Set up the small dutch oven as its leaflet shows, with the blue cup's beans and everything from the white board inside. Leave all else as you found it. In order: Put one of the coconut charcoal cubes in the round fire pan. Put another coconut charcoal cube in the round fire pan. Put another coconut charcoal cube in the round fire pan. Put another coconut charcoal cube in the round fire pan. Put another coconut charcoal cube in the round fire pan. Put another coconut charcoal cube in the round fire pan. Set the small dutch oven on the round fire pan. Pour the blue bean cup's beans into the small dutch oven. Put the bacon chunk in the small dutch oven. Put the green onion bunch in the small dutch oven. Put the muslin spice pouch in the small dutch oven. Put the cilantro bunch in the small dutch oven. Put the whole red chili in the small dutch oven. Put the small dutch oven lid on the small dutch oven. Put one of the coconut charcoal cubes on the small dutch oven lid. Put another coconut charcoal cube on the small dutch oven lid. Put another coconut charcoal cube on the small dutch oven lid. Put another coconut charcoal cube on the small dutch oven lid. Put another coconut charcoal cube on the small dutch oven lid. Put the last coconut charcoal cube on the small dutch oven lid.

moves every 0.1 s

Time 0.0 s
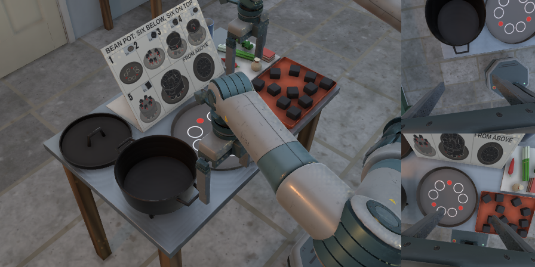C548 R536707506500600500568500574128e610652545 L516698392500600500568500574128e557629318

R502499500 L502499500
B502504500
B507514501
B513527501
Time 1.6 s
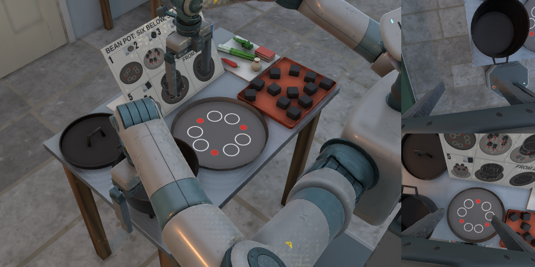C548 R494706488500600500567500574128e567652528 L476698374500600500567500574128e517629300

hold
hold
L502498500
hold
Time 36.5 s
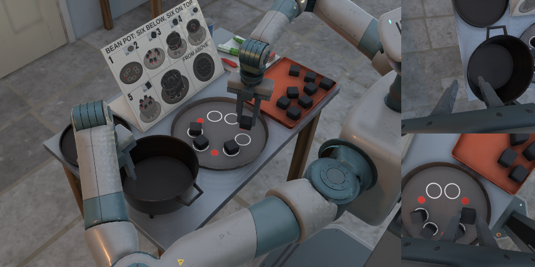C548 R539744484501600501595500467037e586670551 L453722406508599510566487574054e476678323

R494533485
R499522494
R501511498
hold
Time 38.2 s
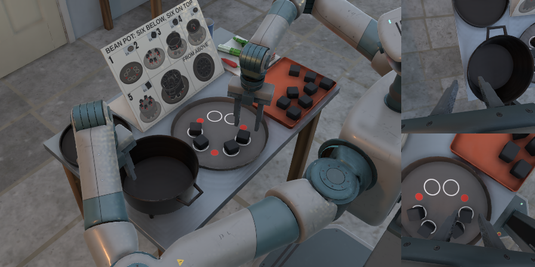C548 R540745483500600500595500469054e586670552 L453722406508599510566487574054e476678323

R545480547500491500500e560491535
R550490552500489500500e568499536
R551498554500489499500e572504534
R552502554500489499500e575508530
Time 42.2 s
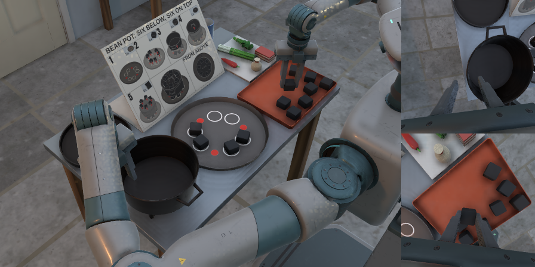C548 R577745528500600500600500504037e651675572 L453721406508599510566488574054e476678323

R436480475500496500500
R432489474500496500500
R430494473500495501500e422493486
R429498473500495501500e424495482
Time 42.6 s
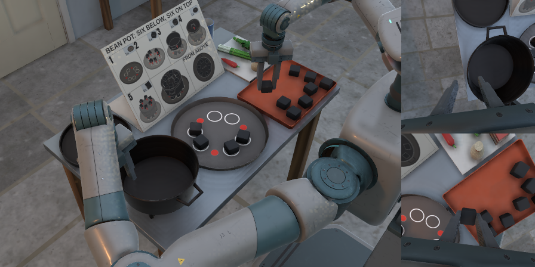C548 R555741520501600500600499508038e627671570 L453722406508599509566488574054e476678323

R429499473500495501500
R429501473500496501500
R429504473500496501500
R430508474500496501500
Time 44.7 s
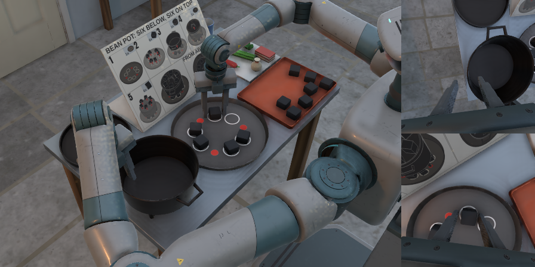C548 R514757505501600500599499517054e584680552 L453722406508599510566487574054e476677323

R511469502500497501500
R526462506500492500500
R545465510500485500500
R561474513500480500500
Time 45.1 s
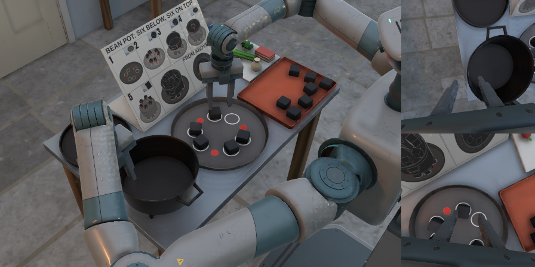C548 R518748506500600500598500522054e590674555 L453722406508599510566487574054e476677323

R571485514500477500500
R575494515500476499500
R577498515500475499500e562501526
R577501516500475499500e566501524
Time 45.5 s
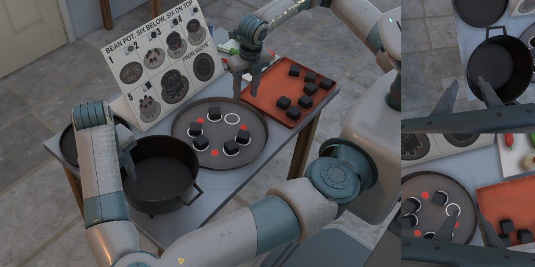C548 R542743511499600500588500547054e608672564 L453722406508599510566487574054e476677323

R577502516500475499500
R575502515499475499500
R567502513499478499500
R555502510500482499500
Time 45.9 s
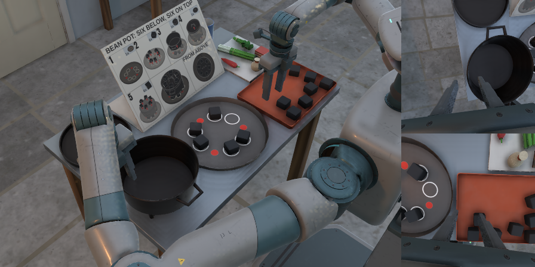C548 R565744516499600500572501569054e630673571 L453722406508599510566487574054e476678323

R539502507500487499500
hold
hold
hold
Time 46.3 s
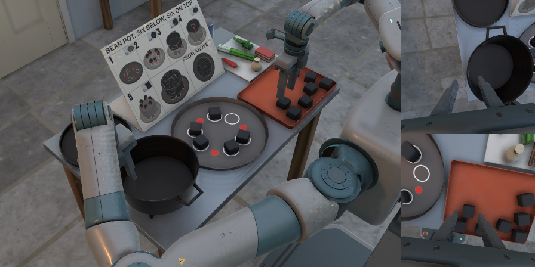C548 R574744518499600500564500577054e640675572 L453722406508599510566487574054e476678323

hold
hold
R502508500
R502517500500501500500
R503526500e498515500
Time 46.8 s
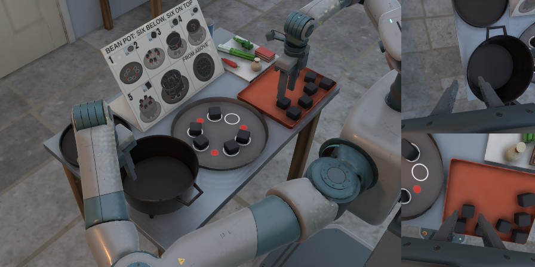C548 R574746518500600500564500577054e639676572 L453722406508599510566487574054e476678323

R502529500e499516501
R502527500e498515500
R501522500500500500500
R502514500
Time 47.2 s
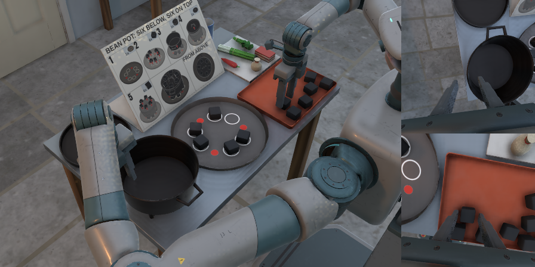C548 R575755518500600500565500576054e639681572 L453722406508599510566487574054e476677323

R501507500
hold
hold
hold
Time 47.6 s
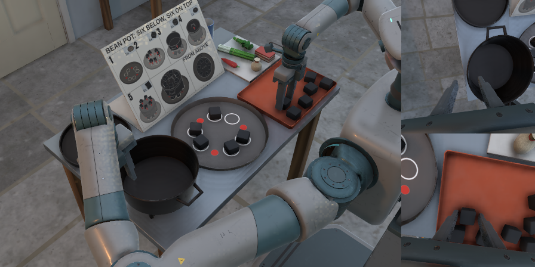C548 R575757518501600500565500576054e639682572 L453722406508599510566487574054e476677323

R501499500500500500460
R501499500500500500460
R501499500500500500462
hold
R501497500
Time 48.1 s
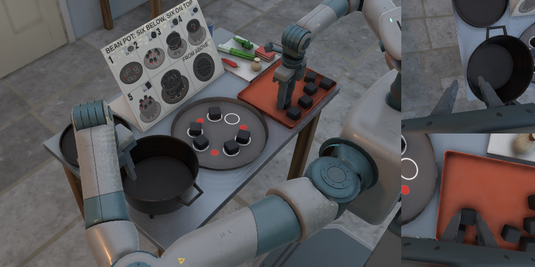C548 R575757518501600500565500576037e639682572 L453722406508599510566487574054e476677323

R501488500
R499476499
R487464495500499500500
R472459489500498500500
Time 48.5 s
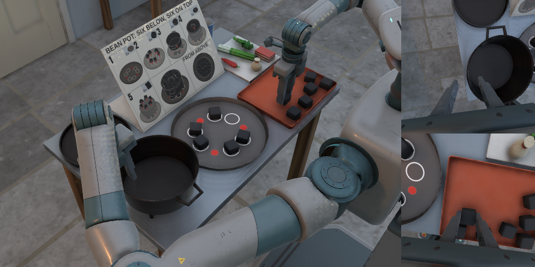C548 R574751518500600500565500576037e638679572 L453722406508599510566487574054e476677323

R454465483500497500500e449476491
R442475479500496500500e435481485
R434486477500495501500e430488481
R431494475500495501500
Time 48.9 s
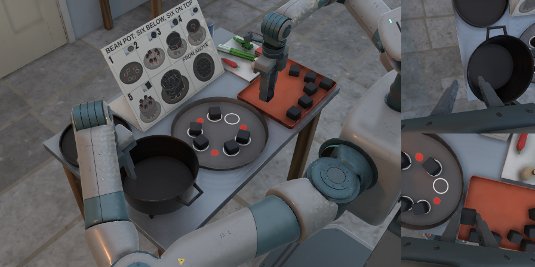C548 R557742512501600500562499579037e620672568 L453722406508599510566487574054e476678323

R431503475500495502500
R433511476500495502500
R443525480500496502500
R455536484500497501500
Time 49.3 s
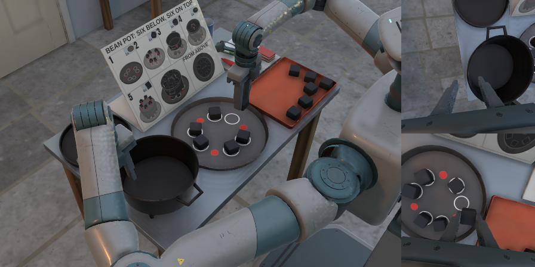C548 R534746504501600500557500582037e600674561 L453722406508599510566487574054e476678323

R473539490500498501500
R487534495
R496523499
R500512500
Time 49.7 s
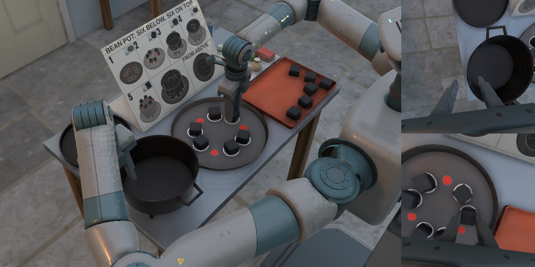C548 R529756502500600500556500583037e593681557 L453722406508599510566487574054e476678323

hold
hold
hold
hold
R501500500500500500517
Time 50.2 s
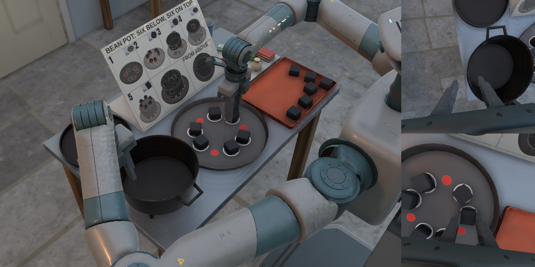C548 R529757502500600500556500583037e593682557 L453722406508599510566487574054e476678323

hold
hold
hold
R502493500
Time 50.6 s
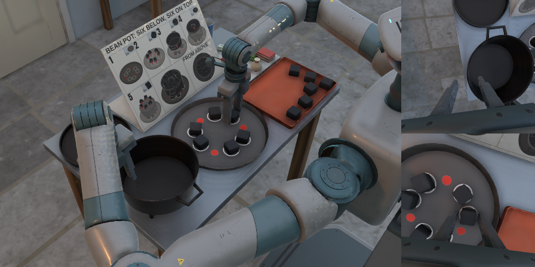C548 R529757502500600500556500583054e593682557 L453722406508599510566487574054e476678323

R502481500e501485500
R499466497500500501500
R495452491500501501500
R486447479499502501500
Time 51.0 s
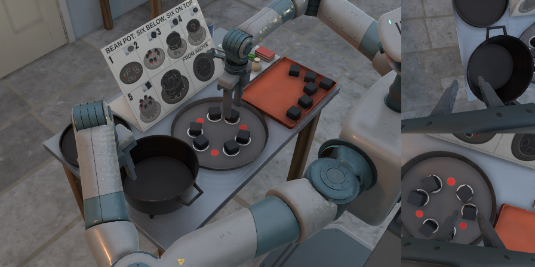C548 R528747501499600500556501583054e593676557 L453722406508599510566487574054e476678323

R477451466498503501500
R469461453497503502500
R463470446497504503500
R461475442497504503500
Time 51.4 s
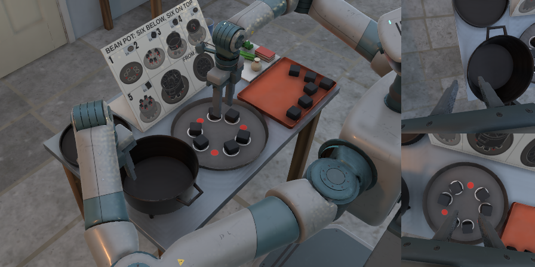C548 R518735486498600497559504580054e583669549 L453722406508599510566487574054e476678323

R460477440497505503500
R460478439496505503500e456488454
R459479439496505503500
R459479441496505504500
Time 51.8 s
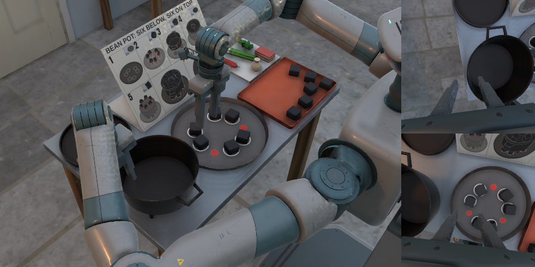C548 R506729470495600494563507577054e569665535 L453722406508599510566487574054e476678323

R461480442497504504500
R466482449497504503500
R473486458498503503500
R481490471498502502500
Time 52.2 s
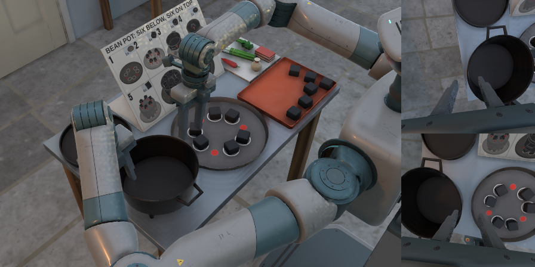C548 R494723452492599492566511574054e559662520 L453722406508599510566487574054e476678323

R490493484
R496496493
hold
hold
hold
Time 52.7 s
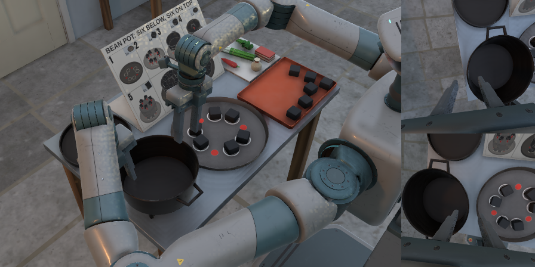C548 R492722449491599491567513574054e557661516 L453722406508599510566487574054e476678323

R501509499 L502509500
R500521498 L503521501500500499500
R498535497 L504536502
R497544496 L505544503
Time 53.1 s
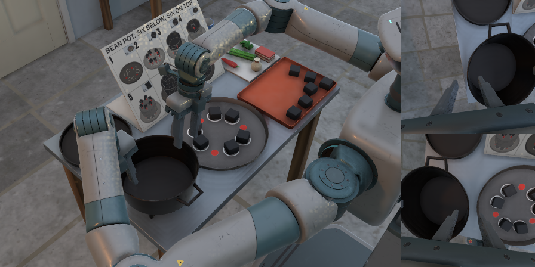C548 R491729448491599491566513574054e556664516 L454729406509599509566487574054e476679322

R497543496 L505543504
R498535496500500501500 L505535503
R500522497 L504521502
hold
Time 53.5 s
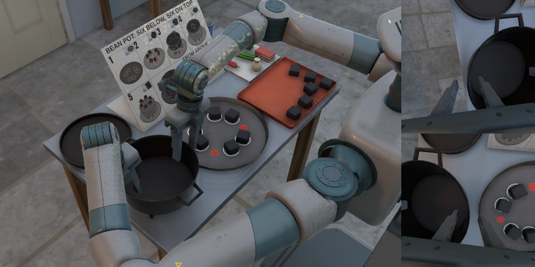C548 R490740447491599491566513574054e555672516 L454740407509599509566487574054e476682322

L502503501
hold
hold
L501499500
R501499500500500500460 L501499500500500500460
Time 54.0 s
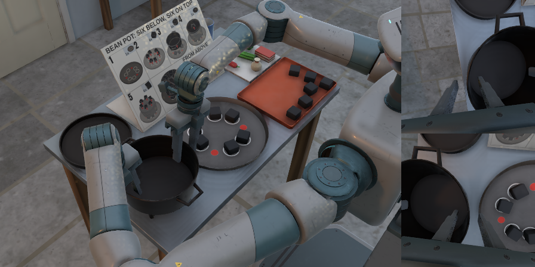C548 R490740447491599491566513574054e554672516 L455740408509599510566487574054e476683321

R501499500500500500460 L501499500500500500460
R501499500500500500460 L501498500500500500460
R501499500500500500486 L501498500500500500486
R502499501
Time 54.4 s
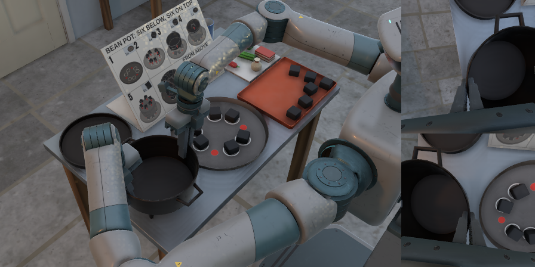C548 R490740447491599490567513573006e554672516 L455740408509599509566487574007e476683322

hold
R502497501 L501497499
R502490501 L501489499
R502480501 L501480499
R502467501 L501467499e499490503
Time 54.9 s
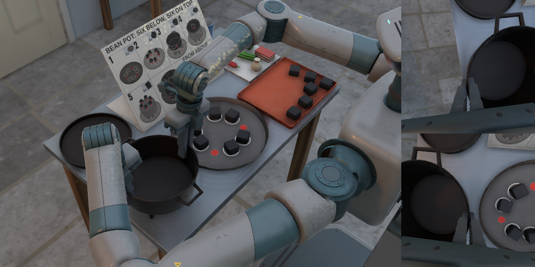C548 R490740447491599490567513573006e554672516 L455740408510599509566487574007e476683322

R503457501 L501456500
R504452501 L502450500
R504459501 L501457500
R503470501 L500469500
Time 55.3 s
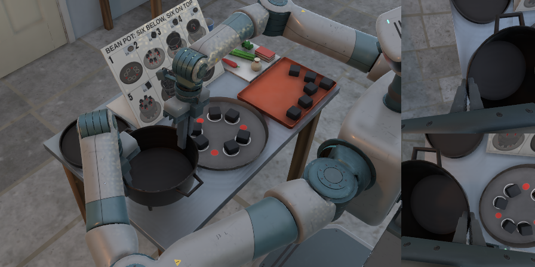C548 R490730447491599490567513573006e555665515 L455730407510599509566487574007e476679323

hold
hold
hold
hold
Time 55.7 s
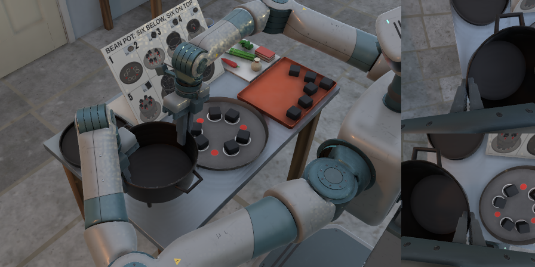C548 R490726447491599491567513573006e555664515 L455726408510599509566487574007e475678323

hold
R509493508 L506491507
R515493517 L513491515
R524493528 L522491526
R531492537 L529491535
